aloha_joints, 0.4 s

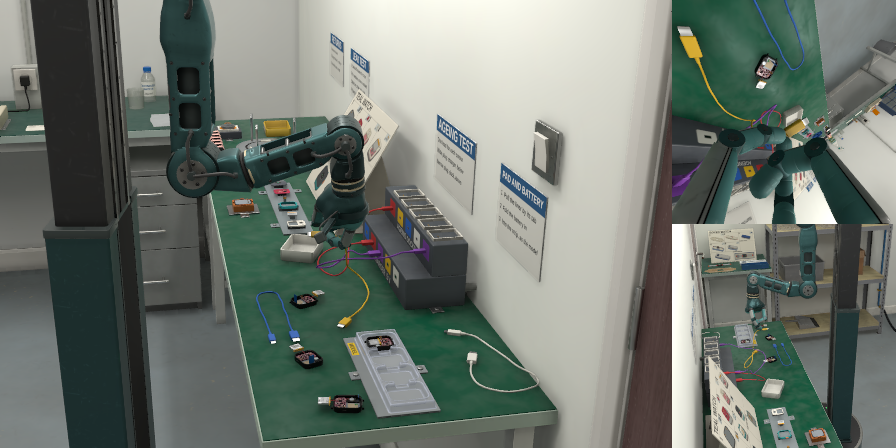R joints 0 -8 118 7 -104 -121, 293 105 165, -28 62 -73, -48 57 67, 7, tips 0 -7 146, -18 -11 98, -6 4 147. Torso joints 836. Base. Camera 294 -1477 775, 1 94 -35, 100 -1 1
[-0.008, -0.148, 2.055, 0.114, -1.809, -2.106, 0.05, 0.000, -0.007, 0.146, -0.018, -0.011, 0.098, -0.006, 0.004, 0.147, 0.836, 0.000, 0.000, 0.000]

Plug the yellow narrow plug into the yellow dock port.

[0.118, -0.154, 2.094, 0.293, -1.883, -1.921, 0.04, 0.000, 0.005, 0.138, -0.019, -0.011, 0.099, 0.008, -0.004, 0.136, 0.836, 0.000, 0.000, 0.000]
